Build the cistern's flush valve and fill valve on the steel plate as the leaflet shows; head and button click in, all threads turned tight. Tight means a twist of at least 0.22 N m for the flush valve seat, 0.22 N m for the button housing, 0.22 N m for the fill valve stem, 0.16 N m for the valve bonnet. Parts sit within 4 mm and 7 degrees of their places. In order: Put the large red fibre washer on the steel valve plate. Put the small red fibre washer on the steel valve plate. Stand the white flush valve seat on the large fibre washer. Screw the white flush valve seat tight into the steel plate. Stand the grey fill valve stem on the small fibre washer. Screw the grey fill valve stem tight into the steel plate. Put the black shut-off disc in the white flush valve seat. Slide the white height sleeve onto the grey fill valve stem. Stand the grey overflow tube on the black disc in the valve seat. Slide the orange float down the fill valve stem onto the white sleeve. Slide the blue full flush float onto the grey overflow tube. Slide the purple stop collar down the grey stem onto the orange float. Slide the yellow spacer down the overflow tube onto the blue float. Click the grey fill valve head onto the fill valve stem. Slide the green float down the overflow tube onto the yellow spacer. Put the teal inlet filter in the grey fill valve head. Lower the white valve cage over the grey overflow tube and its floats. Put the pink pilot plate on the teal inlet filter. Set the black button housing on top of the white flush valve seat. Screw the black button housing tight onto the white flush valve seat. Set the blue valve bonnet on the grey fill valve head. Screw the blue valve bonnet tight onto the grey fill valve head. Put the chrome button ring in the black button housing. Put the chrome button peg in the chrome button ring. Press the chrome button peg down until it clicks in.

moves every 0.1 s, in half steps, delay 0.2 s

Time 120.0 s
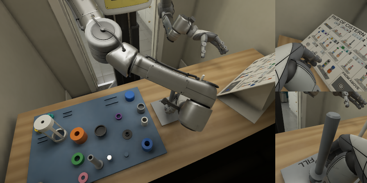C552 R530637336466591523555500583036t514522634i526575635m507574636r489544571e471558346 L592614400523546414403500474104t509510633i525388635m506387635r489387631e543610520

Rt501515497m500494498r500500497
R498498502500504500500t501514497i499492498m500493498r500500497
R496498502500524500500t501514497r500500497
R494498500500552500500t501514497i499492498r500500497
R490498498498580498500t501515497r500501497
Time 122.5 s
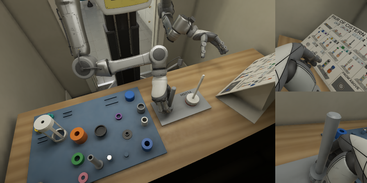C552 R528637336537591483456500410033t514526634i526574636m506575635r489546561e434610376 L592614400523546414403500474104t509510633i525388635m506387635r489387631e543610520

Rt499513497
R500498502500500500500t499513497
Rt499513497e507510518
Rt499513497e516524549
Rt499513497e525532573
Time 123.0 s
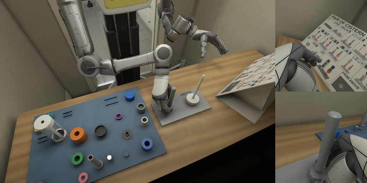C552 R529637336535591480451500413033t514526634i526574636m506575635r489546561e439611380 L592614400523546414403500474104t509510633i525388635m506387635r489387631e543610520

Rt498513497e529530581
R500498502t498513497e527522567
Rt498513497e517510539
Rt498513497
Rt498513497
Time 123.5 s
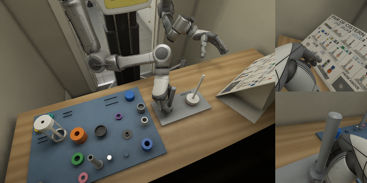C552 R528637336535592480451500413032t515526634i526574636m506575635r489546561e444617396 L592614400523546414403500474104t509510633i525388635m506387635r489387631e543610520

Rt498513497
Rt498513497m501494498
Rt499506499i499496499m500497499
Rt500499500i500501500m499500500
Rm499500500
Rt500499500m500501500
Rt500499500i500501500
Rt500498500m501502500
Rt499496500i500504500m501504500
Rt500498500m500504500
Rt500499500
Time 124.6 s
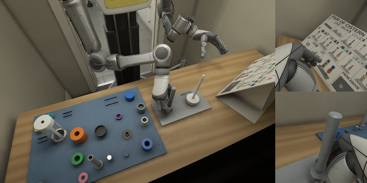C552 R529637336535591480450500413038t514523634i526577636m506578635r489546561e444617396 L592614400523546414403500474104t509510633i525388635m506387635r489387631e543610520

Rr500498505
R496498500500484500500r500497507
R496498498500458500500i499500500m501500500r500498507
R496498494500428500500r500500505e404490436
R496498492500404498500r500500504e378470403
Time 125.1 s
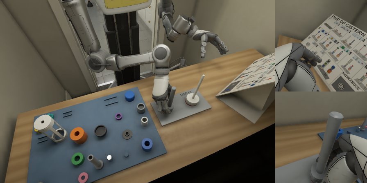C552 R529637336537592484462499407043t514521634i526580636m506581635r489543567e440617394 L592614400523546414403500474104t509510633i525388635m506387635r489387631e543610520

R494498490502392498500e372446387
R496496492502386498500e386422380
R500496494502386498500e411396371
R502496496502386498500
R502494494502392498500
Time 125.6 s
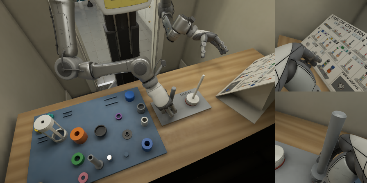C552 R529638336534592520551500414043t514521634i525580636m507581635r489543571e413602366 L592614400523546414403500474104t509510633i525388635m506387635r489387631e543610520

R500492492502402498500
R500492492504414498500e544360400
R502494492504422498500e569398433
R504494494502418500500e587444465
R508492500500410500500
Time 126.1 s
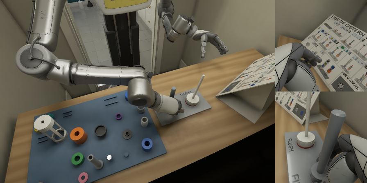C552 R529638336510592539596500473043t514521634i525580636m507581635r489543571e414574342 L592614400523546414403500474104t509510633i525388635m506387635r489387631e543610520

R510492504502398500500
R510492506502390500500
R510492510502398500500
R506494510502414502500
R502494508500442502500
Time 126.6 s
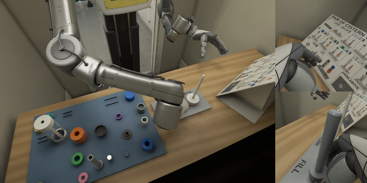C552 R530637335477592532579499561043t514521634i525580636m507581635r489543571e451565341 L592614400523546414403500474104t509510633i525388635m506387635r489387631e543610520

hold
R496496502500492502500
R496498502
hold
Ri500499500
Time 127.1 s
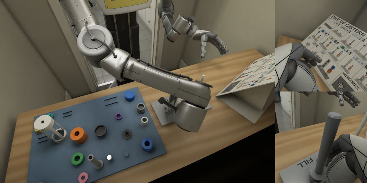C552 R530637336469591526561499579043t514521634i525580636m507581635r489543571e465563345 L592614400523546414403500474104t509510633i525388635m506387635r489387631e543610520

Rt501503500i500495500m500496500
Rt501504500i500494500m500495500
Rt501504500i500494500m500495500
Rt500499500i500494500m500495500
Ri500498499m500495500
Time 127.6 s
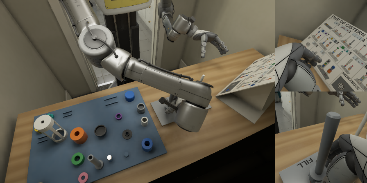C552 R530637336468591525561499579036t514523634i525575636m507576635r489543571e466563345 L592614400523546414403500474104t509510633i525388635m506387635r489387631e543610520

Ri500499499m500495500
Rm500498500
Rt500506499i500495499m500498499
R496498500t501511498i499492499m499496498r500500497
Rt501509499i499493499
Rt500509499i499493499m500495498r500500497
Rt500511498i499492498m500495498r500500497
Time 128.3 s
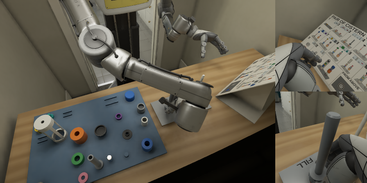C552 R530637336468591525561499579033t514524634i526573636m506573635r489543569e466563345 L592614400523546414403500474104t509510633i525388635m506387635r489387631e543610520

R496498500498516500500t500512498i499491498m500494498r500500497
R494498498498540500500t501513498i499490498r500500497e431506471
R490500498500568500500t500513497i499491498r500501497
R488500496500588498500t500513497r500501497
R488500498500598498500t500513497r500501497e343516476
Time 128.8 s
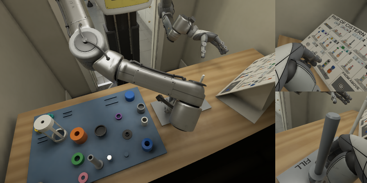C552 R530637335474591532579501561032t514524634i526573636m507572635r489544564e453564341 L592614400523546414403500474104t509510633i525388635m506387635r489387631e543610520

R486500499500600498500t500513497r500501498e355500483
R488500502500592498500t500513497r500501498e378496493
R488500504500580498500t500513497r500501499
R490500506500572496500t500512497i498490497r500502499
R492500508502568496500t500512497e434566540
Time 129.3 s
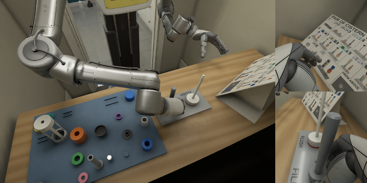C552 R529637335504592539599501486032t514525634i526573636m507572635r489545561e421565337 L592614400523546414403500474104t509510633i525388635m506387635r489387631e543610520

R494500512502574498500t500512497
R494500512500586498500t500512498
R493500514498596498500t500512498
R495500514498602498500t500512498
R497500514498606500500t500512497e557620622
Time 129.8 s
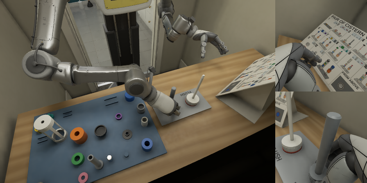C552 R529637335530592527566500425032t514525634i526573636m507573635r489547560e409591355 L592614400523546414403500474104t509510633i525388635m506387635r489387631e543610520

R499500514500606500500t500512497e586596613
R501498514500606500500t499512497e606574602
R503498514498606500500t499512498e625552593
R506498512498596500500t499512498e625530577
R506498512498580502500t499513498e610512560
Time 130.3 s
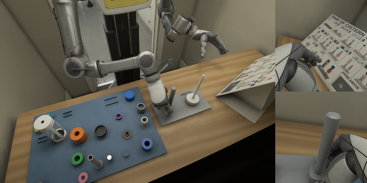C552 R528637336541591496490501401032t514524634i526573635m507572635r489547560e423611378 L592614400523546414403500474104t509510633i525388635m506387635r489387631e543610520

R506498510498552502500t499513498e579502535
R506498506500524502500t499513498
R504498504500508500500t499512497
Rt499512497
Rt499512497
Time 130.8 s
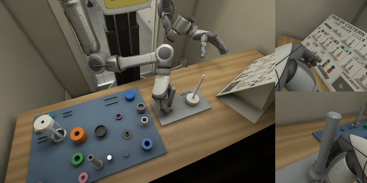C552 R528637336533592477443500418032t514525634i526574636m507573635r489547560e445615391 L592614400523546414403500474104t509510633i525388635m506387635r489387631e543610520

Rt499511498
Rt499505499i499495499m500497499
R504498502t500499500i500500501m500499500
Ri500501500m500501500
Rt500499500
Ri500501499m500501500
Rt500498500m500501500
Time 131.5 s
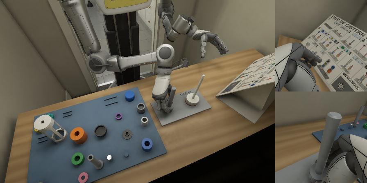C552 R529637336533591477443500418036t514523634i526576636m506575635r489547560e445615391 L592614400523546414403500474104t509510633i525388635m506387635r489387631e543610520

Rt499496500i500504500m500504500
Ri500504500
Rt500499500m500503499
Rm500502500r500499502
R498498500500484500500i500501500r500498505
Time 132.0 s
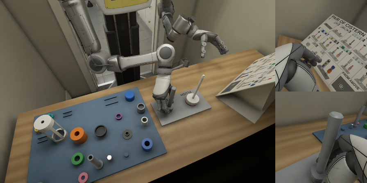C552 R529637336533591477443500418043t514520634i526580636m506579635r489547560e445615391 L592614400523546414403500474104t509510633i525388635m506387635r489387631e543610520

R498498498500458500500r500499506
R496498496500430500500r500499506e408492451
R494498494500408498500r500499505
R494498492500396498500r500498504e373456409
R496496492502392498500r500499503e384432396
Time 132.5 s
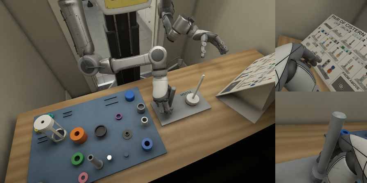C552 R530638336539592493483499401044t514521634i526581636m506580635r489545568e430613382 L592614400523546414403500474104t509510633i525388635m506387635r489387631e543610520

R498496494502390498500e404408386
R502494494502390498500
R502496494502394498500
R502494494502400498500
R500492494502410498500
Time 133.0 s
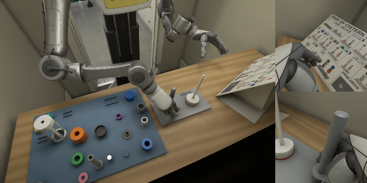C552 R530638336527592528571500429044t514521634i526581636m506580635r489544571e410590354 L592614400523546414403500474104t509510633i525388635m506387635r489387631e543610520

R500492492502424498500
R502494492502432498500
R504494496502434500500
R508492500502424500500
R508492504502410500500
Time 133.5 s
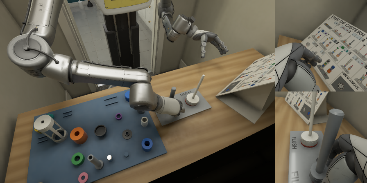C552 R529638335504592540599500490044t514521634i526581636m506580635r489544571e422561335 L592614400523546414403500474104t509510633i525388635m506387635r489387631e543610520

R510494506502398500500
R510494508502392500500
R510494510502402502500
R506494510500418502500
R502496508500446502500
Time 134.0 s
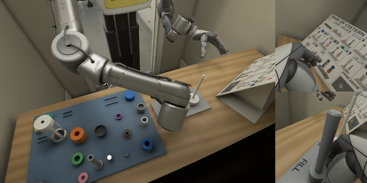C552 R530638335474592530574499567044t514521634i526581636m506580635r489544571e457562341 L592614400523546414403500474104t509510633i525388635m506387635r489387631e543610520

R498496506500474502500
hold
hold
hold
hold
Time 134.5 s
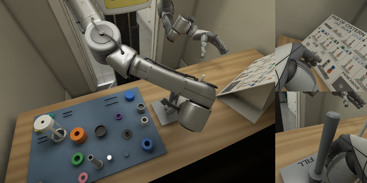C552 R530637336467591523556499583044t514521634i526581636m506580635r489544571e470561347 L592614400523546414403500474104t509510633i525388635m506387635r489387631e543610520

hold
R496496504
hold
R496498504
hold
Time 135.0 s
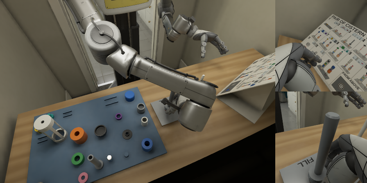C552 R530637336466591523556500583044t514521634i526581636m506580635r489544571e470561347 L592614400523546414403500474104t509510633i525388635m506387635r489387631e543610520

R498498502
Rt500501500i500497500m500498500
Rt501504500i500495500m500495500
Ri500495500
Rt500499500i500495500m500495500
Ri500495500m500495500
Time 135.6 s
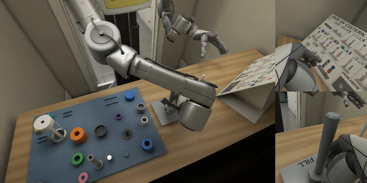C552 R530637336466591523556500583039t514522634i526577636m506577635r489544571e470561347 L592614400523546414403500474104t509510633i525388635m506387635r489387631e543610520

Ri500495500m500495500
Ri500499500m500495500
Rt500501500i500498499m500499499
Rt500507500i499496499m500498499r500500499
Rt501512499i499493499m500495498r500500497
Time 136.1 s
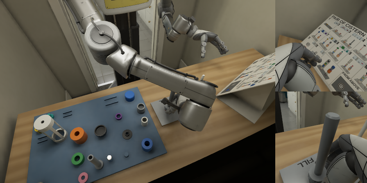C552 R531637336466591523556500583035t514521634i526573635m506572635r489544571e470561347 L592614400523546414403500474104t509510633i525388635m506387635r489387631e543610520

Rt501515497i499492498m500493497
Rt501513498r500500497
R496498502500506500500t501515497i499490497m500491497r500500497
R494498500500528500500t501514497m500492498r500500497e451502476
R492498498500556500500t501515497r500500497
R490498496500584498500t501515497r500501497
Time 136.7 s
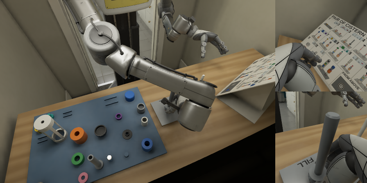C552 R531637336468591525562500579032t514523634i526571635m507570635r489544566e466561345 L592614400523546414403500474104t509510633i525388635m506387635r489387631e543610520

R488498496500604498500t501515497i498491498r500501497e327510458
R486500497500610498500t501515497r500501497e333496468
R486500501500604498500t501515497
R488500504500588498500t501515497r500501498
R488500506500574496500t501515497
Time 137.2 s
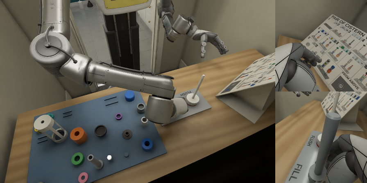C552 R530637335496592539600502507032t514523634i526572636m507571635r489545561e429560335 L592614400523546414403500474104t509510633i525388635m506387635r489387631e543610520

R492500510502566496500t501515497r499501499e429534517
R491500514502568496500t501515497e428596549
R493500516502578498500t501514497r500501500e435646584
R493500516500590498500t500514497m500491497e460664607
R495500518498602498500t501515497m500491497e493662622
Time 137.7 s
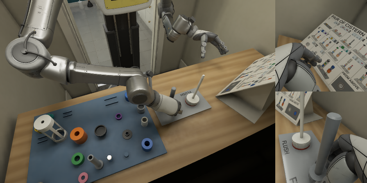C552 R529637335518592536588501453032t514524634i526572636m507571636r489546560e414566338 L592614400523546414403500474104t509510633i525388635m506387635r489387631e543610520

R497500518498612498500t501514497e533646625
R499500518500614498500t501514497e571624623
R501498518500612498500t501514497e598598610
R503498516500596500500t501514497e605566590
R505498514498576500500t501514497e594540566
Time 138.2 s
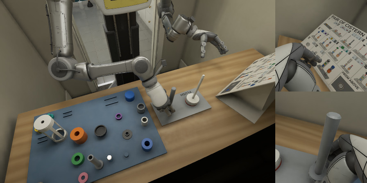C552 R528637335540591506515500401032t514524634i526573636m507572636r489547560e415602366 L592614400523546414403500474104t509510633i525388635m506387635r489387631e543610520

R506498512500544500500t501514497
R506498508500518500500t501514497
Rt501513497
Rt501513497
Rt501510498i499492498m500493498
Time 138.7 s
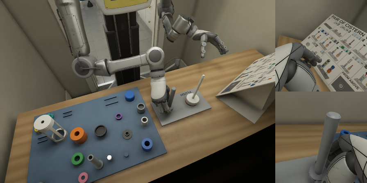C552 R528638336539591488470500405032t514525634i526573636m507572636r489547560e432612380 L592614400523546414403500474104t509510633i525388635m506387635r489387631e543610520

Rt500503499i500497499m500497499
Rt500499500i500501500m500501500
hold
Rt500499500
Rt500499500i499500500m500499500
Rt499497500i500502500m500501500
Rt499495500i500507499m500506499r500499503
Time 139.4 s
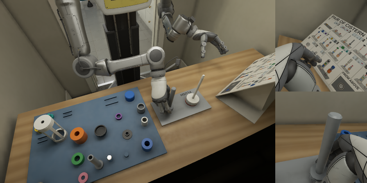C552 R529637336538591488470500405036t514523634i526576636m507576636r489547560e432612380 L592614400523546414403500474104t509510633i525388635m506387635r489387631e543610520

Rt499497500i500507499m500507499r500497506
Rt500499500i500503499r500497507
R498498502500496500500t500501501m500501500r500498507
R498498500500474500500t500501500m500499500
R498498496500446500500t500501500i500499500m500498500r500500503e436476456
